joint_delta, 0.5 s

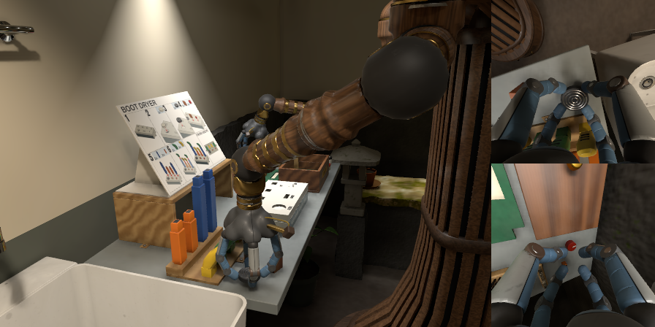R joints 74 52 -81 98 34 -80 69, 741 -540 84, 43 -20 -88, 51 -75 41, 37, tips 0 -29 179, 28 0 179, 0 29 179, -28 0 179. L joints 83 89 -123 123 69 -62 -23, 462 449 35, 2 -2 -100, -38 92 -2, 49, tips 0 36 178, 31 0 178, 1 -33 177, -38 0 178. Torso joints 391. Base. Camera 237 1239 555, 27 -92 -28, -96 -27 -3

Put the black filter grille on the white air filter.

R499500500499500500500501t500500500i500500500m500500500r500500500 L525589596610549462555485t500487495i481499491m499519492r522500491 B500500500
